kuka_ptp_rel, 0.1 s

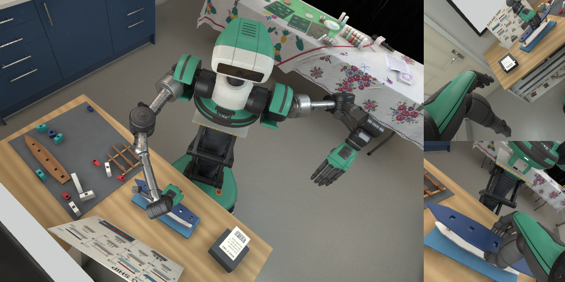R joints 95 18 -96 55 118 -111 -123, 502 -120 121, -2 -12 -99, -97 25 -1, 42, tips 15 18 124, 21 74 125, 4 74 125, -12 74 121, -28 70 110. L joints 92 118 -50 120 124 -84 -18, 297 412 364, 0 0 -100, -87 49 1, 96, tips 15 12 123, 21 -106 124, 4 -106 125, -13 -107 122, -28 -104 102. Torso joints 244. Base. Camera 894 -8 1146, -59 -1 -81, -25 95 17

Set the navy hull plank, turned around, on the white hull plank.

R: PTP_REL {A1 -0.07, A2 0.18, A3 -0.02, A4 0.18, A5 -0.06, A6 0.07, A7 -0.03}
R: GRIP(26.8)
